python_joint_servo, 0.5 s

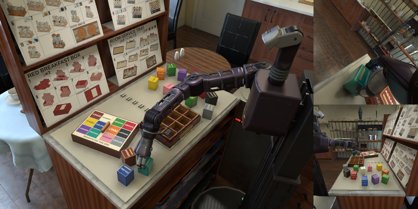R joints 76 -9 -93 57 90 -46 -19, 494 237 75, 0 0 -100, 17 99 0, 47, tips 13 10 105, 20 69 106, 5 70 105, -8 34 50, -18 33 45. Torso joints 739. Base. Camera 277 918 994, 19 -74 -64, -96 -28 3
arm.servo_j([1.330, -0.154, -1.628, 0.991, 1.578, -0.802, -0.331])
arm.gripper.move(0.047)
arm.move_thumb(0.013, 0.010, 0.105)
arm.move_index(0.020, 0.069, 0.106)
arm.move_middle(0.005, 0.070, 0.105)
arm.move_ring(-0.008, 0.034, 0.050)
arm.move_little(-0.018, 0.033, 0.045)
torso.move(0.739)
base.move(0.000, 0.000, 0.000)

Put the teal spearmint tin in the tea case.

arm.servo_j([1.506, 0.004, -1.606, 1.297, 1.580, -0.871, -0.108])
arm.gripper.move(0.032)
arm.move_thumb(0.014, 0.032, 0.101)
arm.move_index(0.019, 0.058, 0.105)
arm.move_middle(0.005, 0.059, 0.103)
arm.move_ring(-0.008, 0.035, 0.047)
arm.move_little(-0.018, 0.034, 0.044)
